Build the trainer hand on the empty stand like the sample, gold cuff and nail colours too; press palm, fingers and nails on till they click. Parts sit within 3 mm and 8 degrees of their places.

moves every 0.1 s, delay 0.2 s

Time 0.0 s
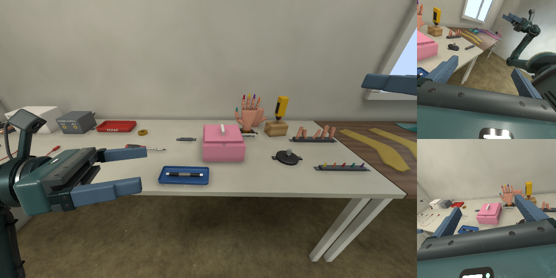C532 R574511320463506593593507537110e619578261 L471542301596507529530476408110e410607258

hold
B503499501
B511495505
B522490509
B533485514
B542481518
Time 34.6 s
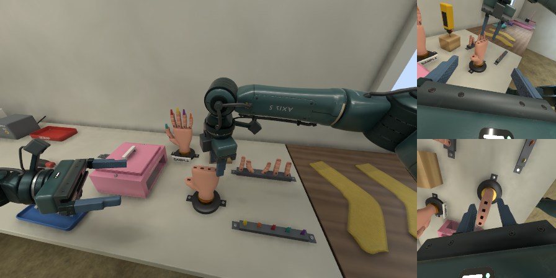C532 R506575336498598517537517409043e580524306 L447567317592522532533500406110e364541233

R510502498505481499500
R510502499505481499500
R510501500506482499500
R509502501506482500500
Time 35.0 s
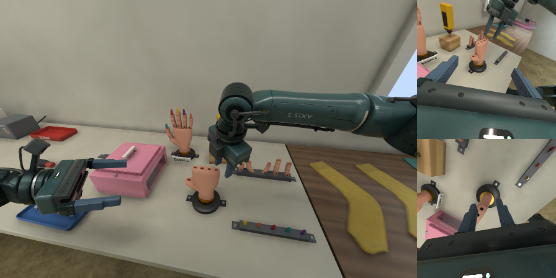C532 R510575335494597524560523423039e587525304 L447567317592522532533500406110e364541233

R509502501506482499497
R509502502506482499500
R509501503505481499500e516501491
R509501504505481499500
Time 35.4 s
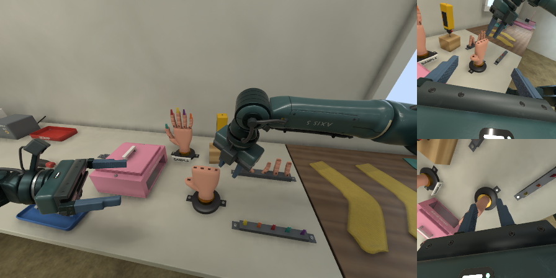C532 R514576335488595530578528444036e594527300 L447567317592522532533500406110e364541233

R509501504506482499500
R509502504506482499500
R509502505506481499500
R508502505506481499500
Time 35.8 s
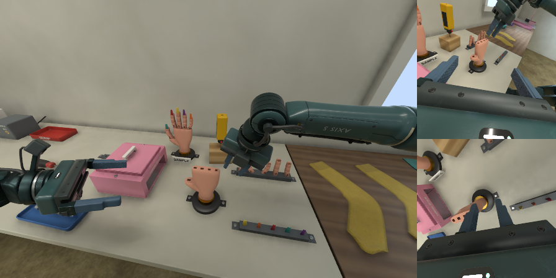C532 R518577337481592533590530469036e601529296 L447567317592522532533500406110e364542233

R508502506506482500500
R508502507505482500500
R508502507505481499500
R508501507506481499500
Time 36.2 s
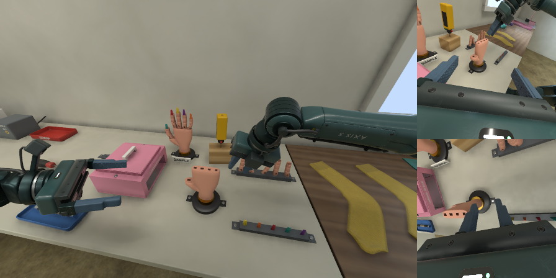C532 R521577339473590535595530497036e607532292 L447567317592522532533500406110e364542233

R508502507506481499500
R508502508506482499500
R508502509506482499500
R508502509506481499500
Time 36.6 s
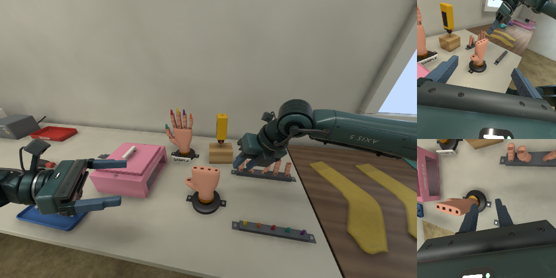C532 R524578342465588533593528525036e611535289 L447567317592522532533500406110e364542233

R508502510506481499500
R507502511506481499500e504502496
R507502511506482499500
R507502513506482499500
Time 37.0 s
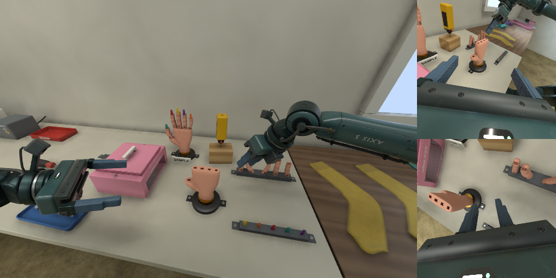C532 R528579346457585530583524551036e613537287 L447567317592522532533500406110e364542233

R507502514506481499500
R506503516506481499500
R506502518506481499500
R506502519506481499500
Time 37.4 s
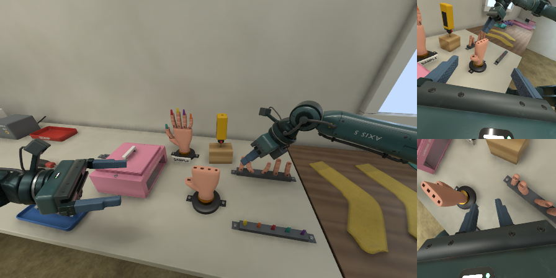C532 R531580352451584525567517573036e612539288 L447567317592522532533500406110e364541233

R506503520506481499500
R506503521506481499500
R506503521506481499500
R506505522506482499500
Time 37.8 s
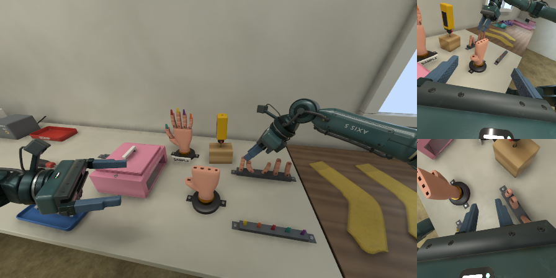C532 R533581360447583518545510589036e608542292 L447567317592522532533500406110e364542233

R507509522506483499500
R505515520504487499500
R504519515503492500500
R502514508
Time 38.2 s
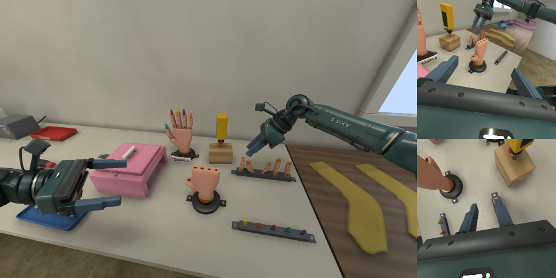C532 R536583369444582511521502598036e601545297 L447567317592522532533500406110e364542233

R501506503
hold
hold
hold
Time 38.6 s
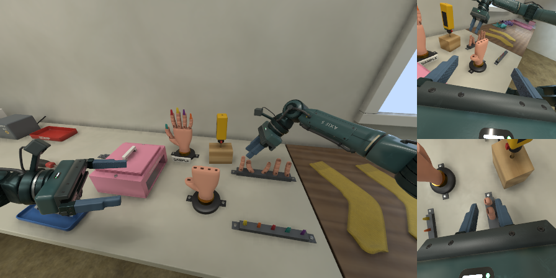C532 R536588372443582509516500599036e599547299 L447567317592522532533500406110e364542233

hold
R502510500500500499500
R504520501
R503526500
R502524500
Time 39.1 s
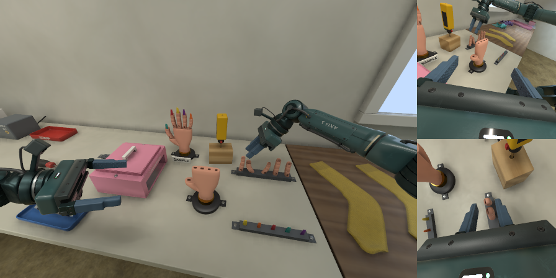C532 R537591372444582509517500599036e599548298 L447567317592522532533500406110e364542233

R500522500
R500520500
R500512500
hold
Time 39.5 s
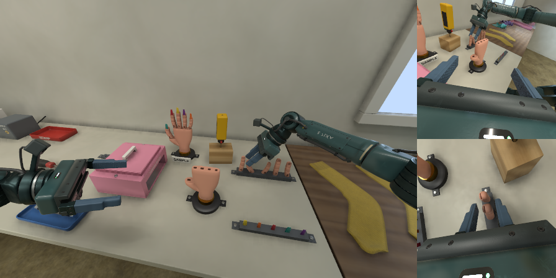C532 R537600372444582509517500599036e598553298 L447567317592522532533500406110e364542233

hold
R500500500500501500464
hold
hold
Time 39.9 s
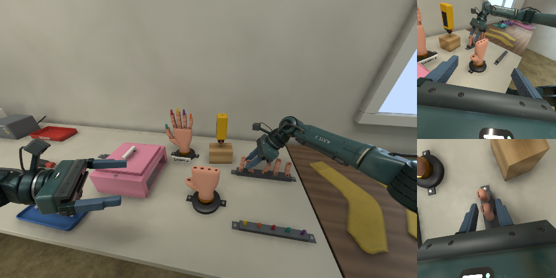C532 R538602372444582510517500599032e598553298 L447567317592522532533500406110e364541233

hold
hold
hold
hold
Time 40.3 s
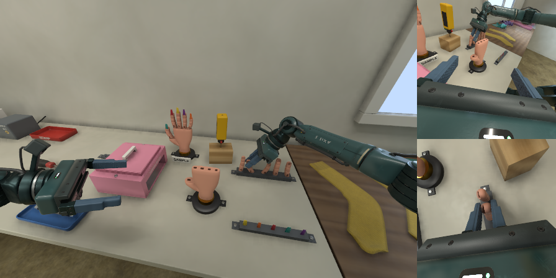C532 R538602372444582510517500598019e599553298 L447567317592522532533500406110e364542233

hold
R500491500
R499480498
R498468491
R496464481
R490464470e520481487
R481470465
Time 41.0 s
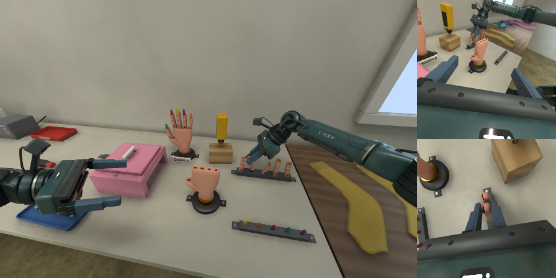C532 R537593369444582510517500598019e602548296 L447567317592522532533500406110e364541233

R467477474
R454482489500499502500
R446485499
R445486502500500502500
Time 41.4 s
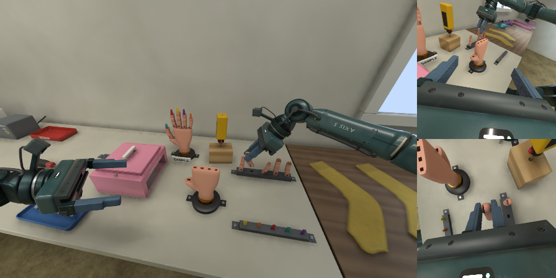C532 R527581358444582510517500598019e603543296 L447567317592522532533500406110e364542233

R445485503
R445486503500500502500
R445486503501500502500
R447487500501500502500
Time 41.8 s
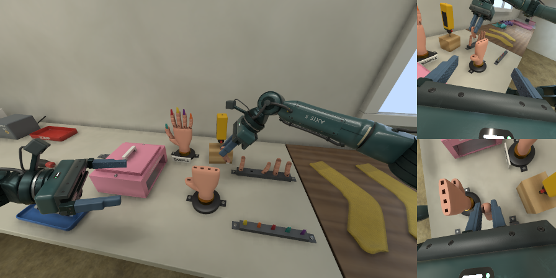C532 R504575359442581509517500599019e589540304 L447567317592522532533500406110e364541233

R451493488501500502500e473491509
R459502475
R471510465
R483515463
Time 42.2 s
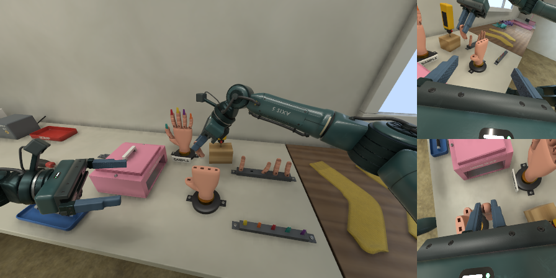C532 R483572356440579510517500599019e577537309 L448567317592522532533500406110e364541233

R494514470
R500512481
R502507491
hold
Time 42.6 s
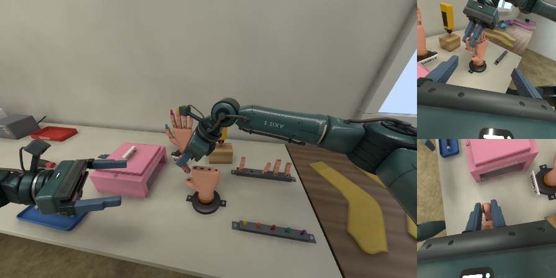C532 R476577343440579511517500599019e579539308 L447568317592522532533500406110e364542233

hold
hold
R501502501
R501505501500500501500
R501509501
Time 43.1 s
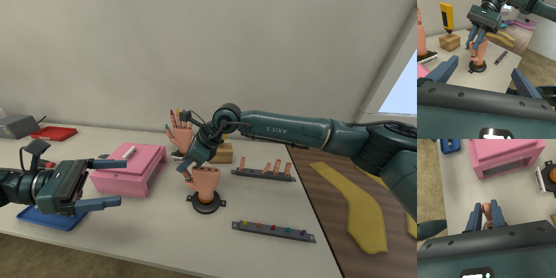C532 R477579341440579510517500599019e580539308 L447568317592522532533500406110e364542233

R501511500
R501514500
R500518500
R500519500
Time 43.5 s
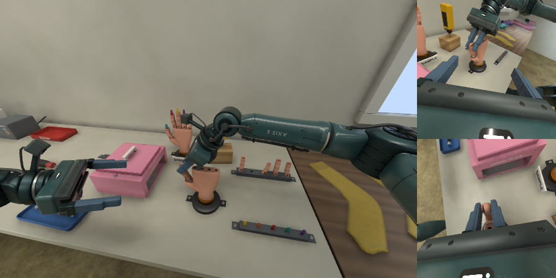C532 R477582342439579510517500599019e581542308 L447567317592522532533500406110e364542233

R500524500
R501525501
R501526501
hold
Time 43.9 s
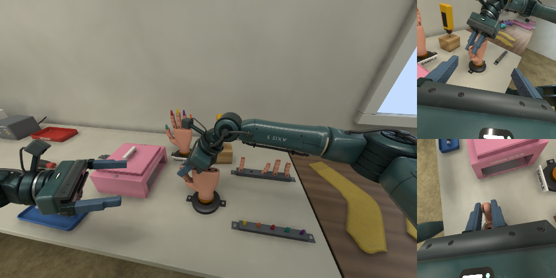C531 R477583342437577511517499599019e581543308 L447567317592522532533500406110e364542234

hold
R501518501
R501510501
R501503501
R500498501
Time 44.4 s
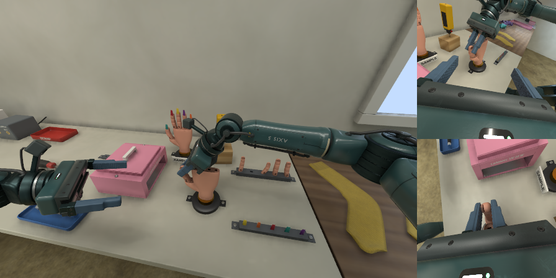C532 R477583342437577511516499599019e581543308 L447568317592522532533500406110e364542234

R500496501
hold
hold
R501496501500501500511
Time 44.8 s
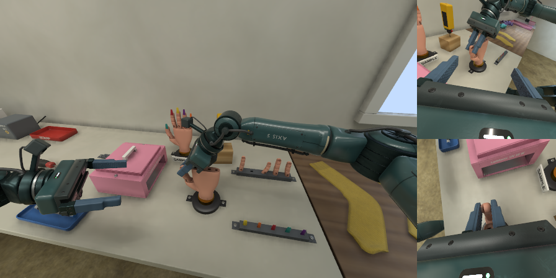C532 R477583341439578510516500599019e581542308 L447567317592522532533500406110e364541233

hold
R501497500499500499500
hold
hold
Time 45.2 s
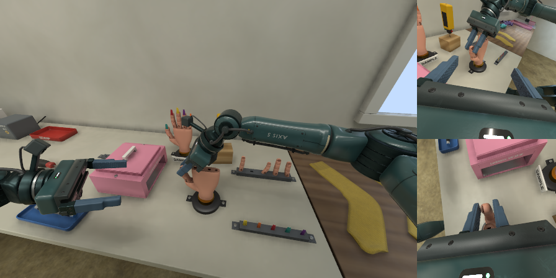C532 R477582342439578511517500599030e581541308 L447567317592522532533500406110e364542233

hold
R504489500
R510478500
R525476502501500501500
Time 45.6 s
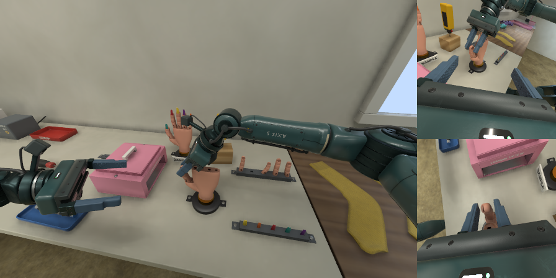C532 R477582341439579510517501599030e581541308 L447567317592522532533500406110e364542233

R539483505
R549493508500500502500
R551500509500500502500
R552505509500500502500e537508478
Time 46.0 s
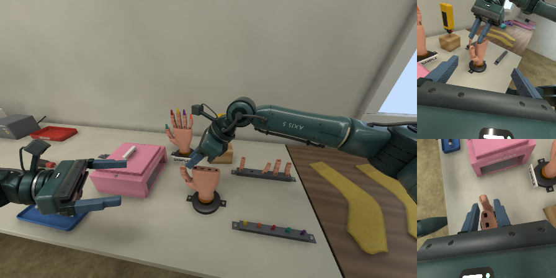C532 R492573343438578511517500599030e592539303 L447567317592522532533500406110e364542233

R552505509500500502500e533506477
R552505510500500502500e530505477
R552505510500500502500e526508477
R552505510e523507478
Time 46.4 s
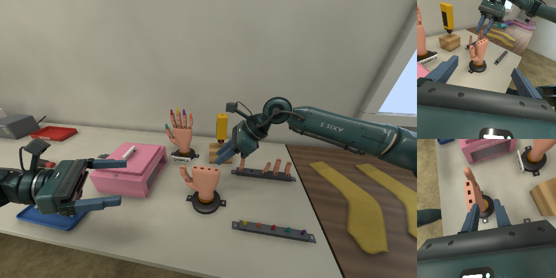C532 R511574346436576511517500599030e606542293 L447567317592522532533500406110e364542233

R552505509500500502503
R552505509
R552504510500500502500
R552504510
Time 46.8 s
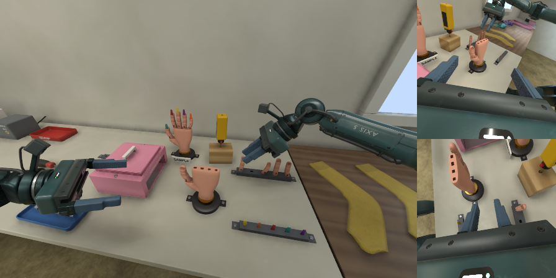C532 R533576351434574511517500599033e615545284 L447567317592522532533500406110e364542233

R552505510501500502500
R552505510
R551506510500500502500
R546511515
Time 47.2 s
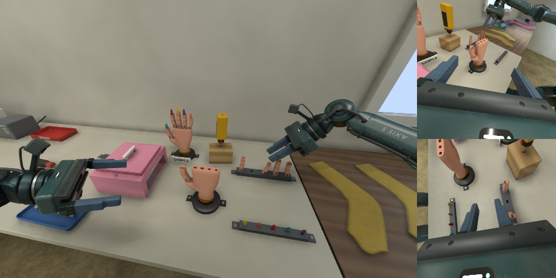C532 R555578355432572512517500599033e620546278 L447567317592522532533500406110e364541233

R539517520500500501500
R524520521
R512519519
R503512511
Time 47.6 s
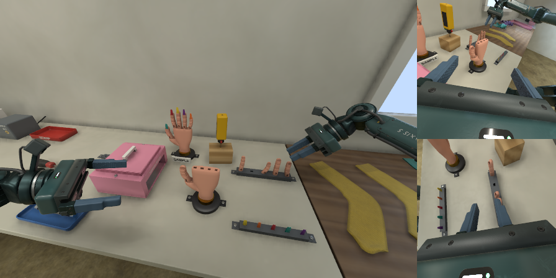C532 R573583361430571511517501599033e617549281 L447567317592522532533500406110e364541233

R500505504
hold
hold
hold
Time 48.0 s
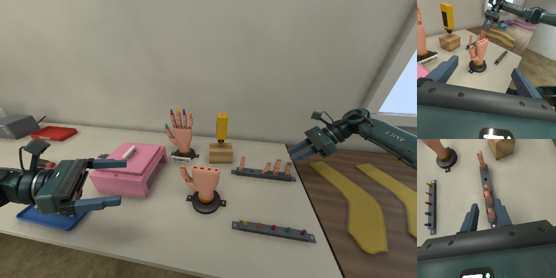C532 R574587365430571511517501599033e615550284 L447567317592522532533500406110e364542233

hold
R500507501501501500500e501500500
R500515501e501502498
R500520500
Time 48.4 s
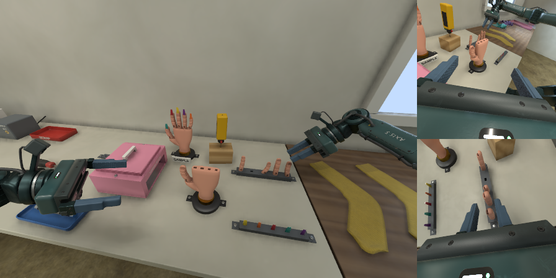C532 R574588366430571512517500599033e615550284 L447567317592522532533500406110e364542233

R500520500
R500518500
R500515500
R500509500
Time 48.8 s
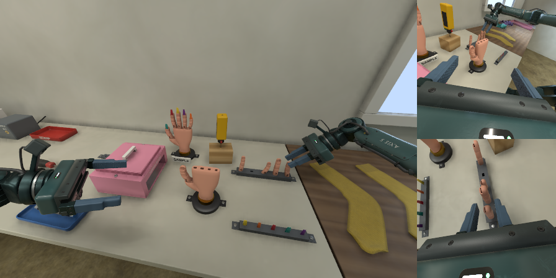C532 R574596366430571513517500598033e615553284 L447567317592522532533500406110e364542233

hold
hold
R500500500500500500467
hold
hold
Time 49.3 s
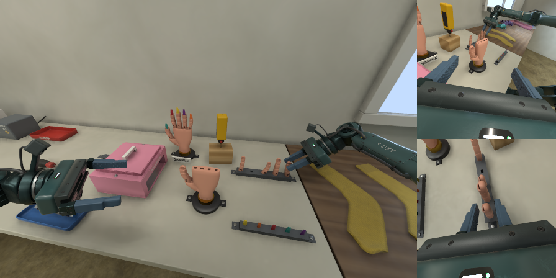C532 R574598366430571513517500598033e614554284 L447567317592522532533500406110e364542233

hold
hold
hold
hold
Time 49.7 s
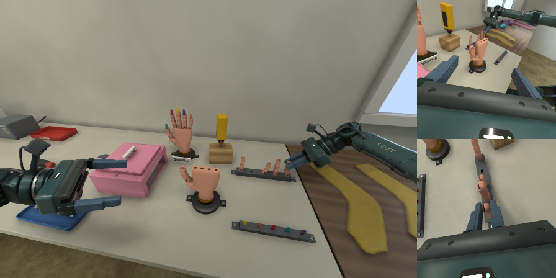C532 R574598366430571513517500598016e614554284 L447567317592522532533500406110e364542233

hold
R500490500
R500479498
R499468489
R495463478
R488463467
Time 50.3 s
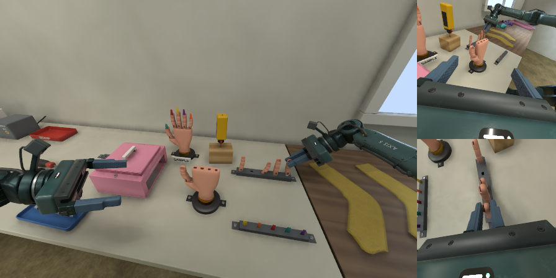C532 R574593365431571513518500598016e616551282 L447567317592522532533500406110e364542233

R478468463
R464474472
R452478485
R445480494e493493513
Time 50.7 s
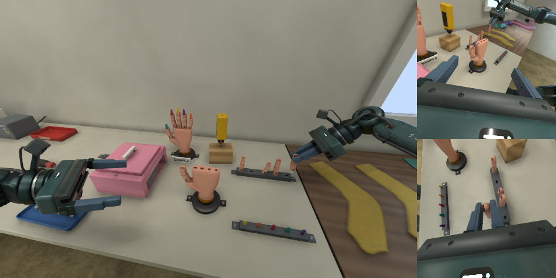C532 R568579352431571513518499598016e624546272 L447567317592522532533500406110e364542233

R445481496e490492517
R445480495
R445480495
R444481496
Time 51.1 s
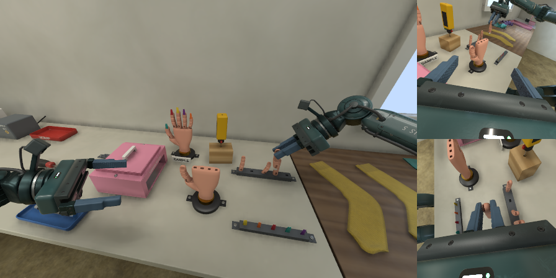C532 R545570348431571513517500598016e620543278 L448567317592522532533500406110e364541233

R445481496
R445481495
R446480495e474485525
R445480496e469482526
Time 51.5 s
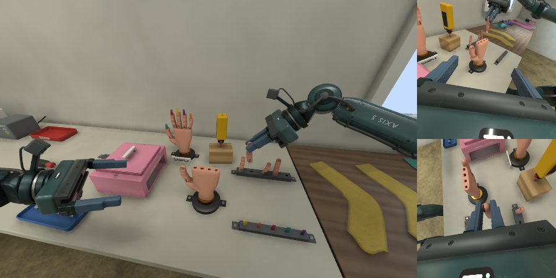C532 R522562347431571512517500598016e611540289 L447567317592522532533500406110e364542233

R445482495
R446492492
R451503489
R463514490
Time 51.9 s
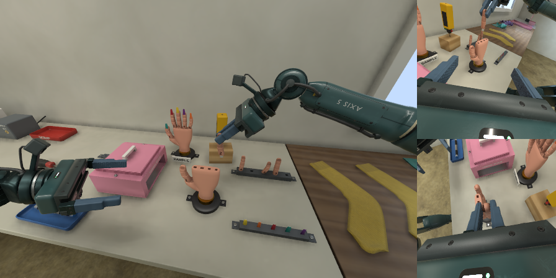C532 R499554344431571512517500598016e597533299 L448567317592522532533500406110e364541233

R477518492
R490513496
hold
R500500500
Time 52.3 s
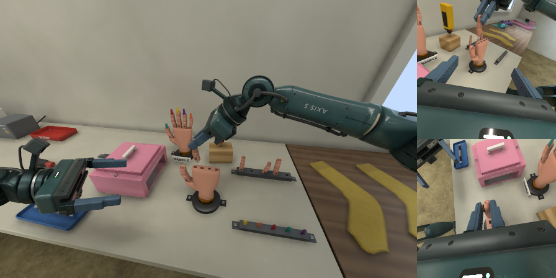C532 R486560340430571512517500598016e591534303 L447567317592522532533500406110e364541233

hold
R501501500
R500503499
R500505499500499500500
R499508499
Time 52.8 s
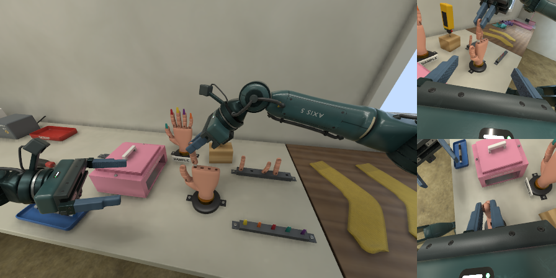C532 R485561340430571513517500598016e591535303 L447567317592522532533500406110e364541233

R500510500
R500515500
R500517500
R501520500
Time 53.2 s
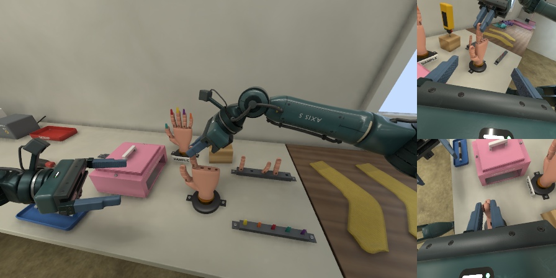C532 R485564340430570512517500599016e591537303 L447567317592522532533500406110e364541233

R501526500
R501527501
hold
hold
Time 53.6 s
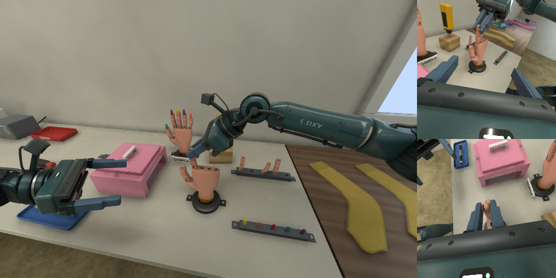C531 R485565341427567513517498599016e593539303 L447567317592522532533500406110e364542234

R501519501
R501511501
R501504501
R500499501
R500497501
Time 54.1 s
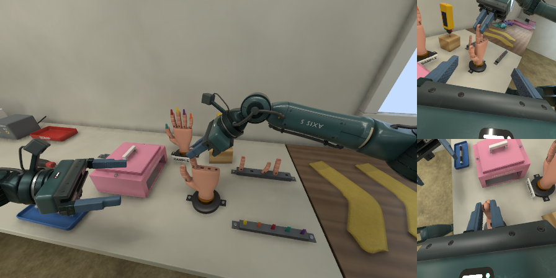C532 R485564340428569512516499599016e592538303 L447567317592522532533500406110e364542233

hold
hold
R501497501500500499514
hold
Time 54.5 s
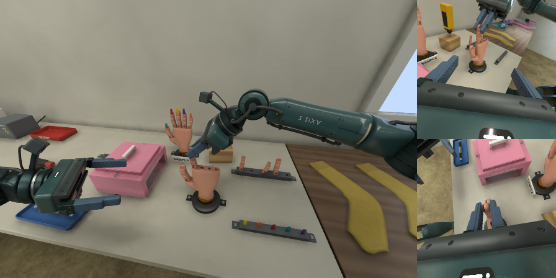C532 R485564340430570512516500599016e591537303 L447567317592522532533500406110e364541233

hold
R500501500499500500500
hold
hold
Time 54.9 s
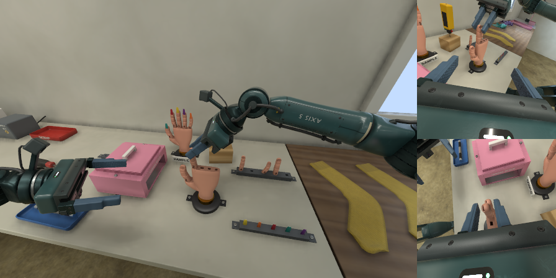C532 R485563340430571512516499599030e591537303 L447567317592522532533500406110e364541233

hold
R505487499
R512475500e508487495
R529479505e520491488
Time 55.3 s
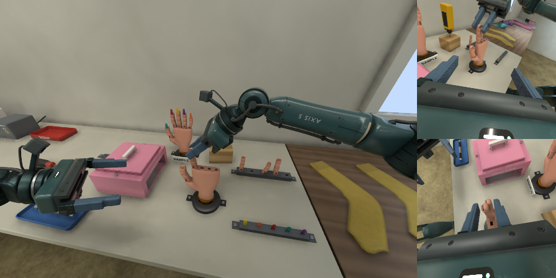C532 R486562340430571511516500599030e592536303 L447567317592522532533500406110e364541233

R544496510
R553510513
R554515514
R553518514
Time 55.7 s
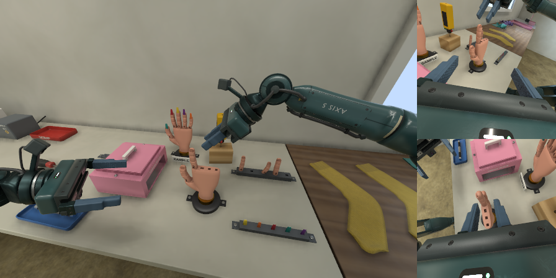C532 R502558343430571512516500599030e602536297 L447567317592522532533500406110e364541233

R553519515
R553518515
R554519514
R554518514
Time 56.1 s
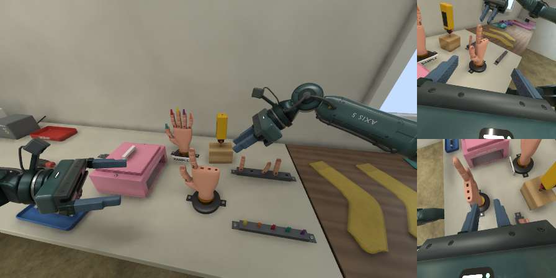C532 R527567350430571511516500599030e612542288 L447567317592522532533500406110e364541233

R553518515500501500503e513505484
R553518515e510504487
R553519515e506505492
R548523519e500506499
